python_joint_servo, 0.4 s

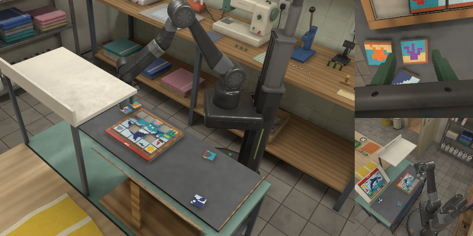R joints -16 48 83 0 49 57, 582 87 60, 0 0 -100, 65 76 0, 56. Torso joints 452. Base. Camera 359 1421 1081, -2 -77 -63, -100 -2 6
arm.servo_j([-0.288, 0.835, 1.450, 0.004, 0.859, 0.994])
arm.gripper.move(0.056)
torso.move(0.452)
base.move(0.000, 0.000, 0.000)

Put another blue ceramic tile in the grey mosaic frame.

arm.servo_j([-0.278, 0.854, 1.433, 0.004, 0.858, 0.993])
